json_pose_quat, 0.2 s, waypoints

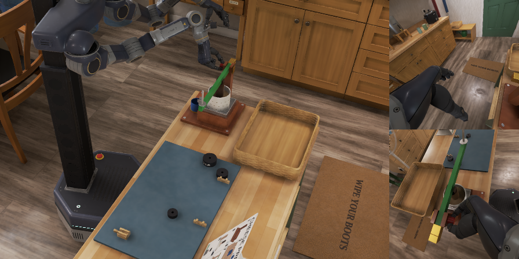R 574 131 226, 70 24 -68, -20 -84 -50, 6, tips 15 31 124, 15 60 126, 7 45 62, -11 43 56, -22 42 51. L 524 349 292, 18 -27 -95, -82 -57 1, 96, tips 15 12 123, 21 -106 124, 4 -106 125, -13 -107 122, -28 -104 102. Base. Camera 695 -1633 1450, -9 73 -68, 99 15 3
{"right": {"position": [0.574, 0.131, 0.226], "rotation": [0.205, -0.896, 0.190, -0.346], "gripper": 0.006, "thumb": [0.015, 0.031, 0.124], "index": [0.015, 0.060, 0.126], "middle": [0.007, 0.045, 0.062], "ring": [-0.011, 0.043, 0.056], "little": [-0.022, 0.042, 0.051]}, "left": {"position": [0.524, 0.349, 0.292], "rotation": [0.081, 0.873, -0.458, 0.143], "gripper": 0.096, "thumb": [0.015, 0.012, 0.123], "index": [0.021, -0.106, 0.124], "middle": [0.004, -0.106, 0.125], "ring": [-0.013, -0.107, 0.122], "little": [-0.028, -0.104, 0.102]}, "base": [0.000, 0.000, 0.000]}

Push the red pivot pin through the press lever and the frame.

{"right": {"position": [0.575, 0.131, 0.226], "gripper": 0.005, "thumb": [0.016, 0.030, 0.124], "middle": [0.006, 0.045, 0.063], "ring": [-0.011, 0.043, 0.055], "little": [-0.021, 0.042, 0.051]}, "left": {"rotation": [0.081, 0.874, -0.458, 0.143]}}
